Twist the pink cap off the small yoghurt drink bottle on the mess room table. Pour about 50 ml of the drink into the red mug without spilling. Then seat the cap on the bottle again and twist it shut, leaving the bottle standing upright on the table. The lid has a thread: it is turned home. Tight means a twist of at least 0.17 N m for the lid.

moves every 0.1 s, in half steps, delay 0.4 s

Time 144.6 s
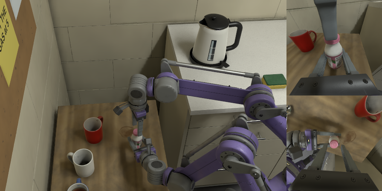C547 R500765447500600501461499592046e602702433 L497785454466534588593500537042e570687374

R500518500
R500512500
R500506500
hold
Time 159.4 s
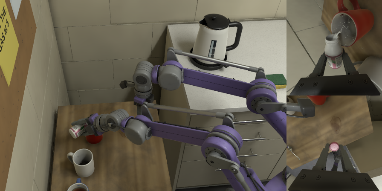C547 R505762461500600500545500589033e605700437 L436773453427562528548576456041e562696383

L505506503521500478500
R500500500 L504506502521500478500
L502506503522500480500
L501504502521500481500
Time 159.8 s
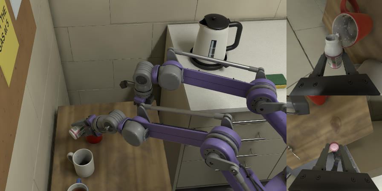C547 R505762461500600500545500589033e605700437 L436774453431565533553576462041e561697382

L500504500519502479500
L500504500518502481500
L500504500516500485500
L500502500511500491500
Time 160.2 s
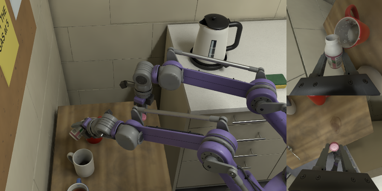C547 R504762461500600500545500589033e605700437 L437776454443569545567570476041e559698380

hold
hold
hold
hold
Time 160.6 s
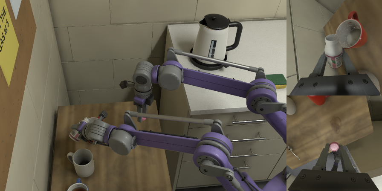C547 R504762461500600500545500589033e605700437 L437777454453569554575564484041e556700379

hold
hold
hold
hold
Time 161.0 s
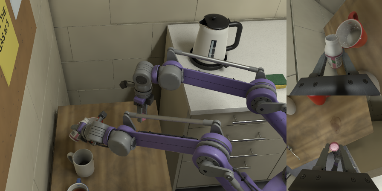C547 R504762461500600500545500589033e605700437 L437777454453569555576564484041e555700379

hold
hold
hold
L499500498502500496500
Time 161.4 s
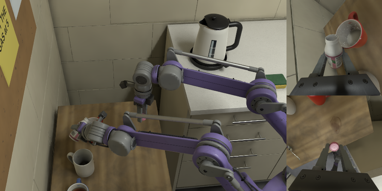C547 R504762461500600500545500589033e605700437 L437777454453569555576564484041e555700379

L499502498505500493500
L495504497510500490500
L493506495514500486500
L493508491521500481500
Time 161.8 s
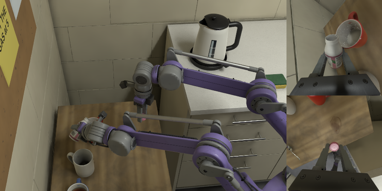C547 R504762461500600500545500589033e605700437 L437777454453569555576563485041e555700379

L491508489524500476500
L494498487524498476500
L503482488524498479500
L527462486525496480500
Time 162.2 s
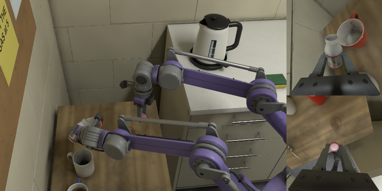C547 R505762461500600500545500589033e605700437 L436778453460568561582557490041e553702378

L553448489526492482500
L573464496525490483500
L585490504523490484500
L587510510523492484500
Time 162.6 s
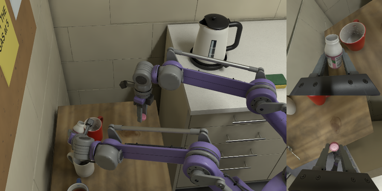C547 R504762461500600500545500589033e605700437 L436776450470562573591542501041e548706375

L584522513520492484500
L583528511518490484500
R499500498 L583530511518490484500
R497500492501498502500 L581528509517490486500
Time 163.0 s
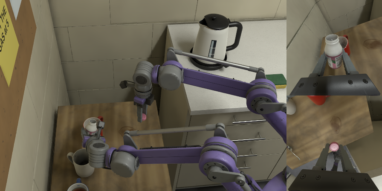C547 R505762461500600500545500589033e605701437 L452770450472550581595529515041e558695372

R495500484500496500500 L582528507516492488500
R490500467500494500500 L583528508513492487500
R484502454500492500500 L579528506511490488500
R483508450500490500500 L572526504508492491500
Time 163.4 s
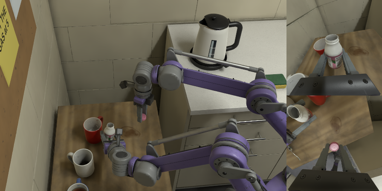C547 R504762461500600500545500589033e605701437 L471776452471541586596514526041e564690372

R484514454500492500500 L558522502505494493500
R488518466500494500500 L540514502503496495500
R495518484 L524508501
R498512494 L511504501500498500500
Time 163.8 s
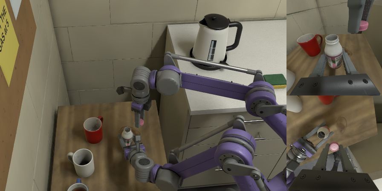C547 R502762454500600500541500591033e604701435 L487782454468536588594504533041e568688373

R499506498 L503502500
hold
hold
hold
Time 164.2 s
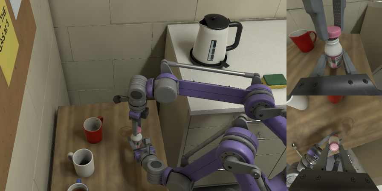C547 R500766447500600500536500593033e602702433 L497785454466534588593500536041e570687374

R500502500
R500506500
R500506500
R500506500
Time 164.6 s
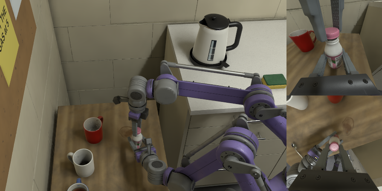C547 R499767447500600500536500593033e602702433 L497785454465534587593500537041e570687374

R500506500
R500506500
R501504502
R500504500
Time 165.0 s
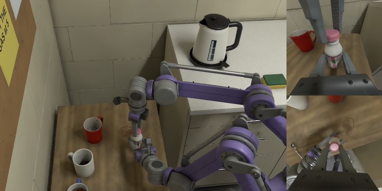C547 R499768447500600500536500593033e602702433 L497785454465534587593500537041e570687374

hold
hold
R502502499500522500500
R502502499498550501500
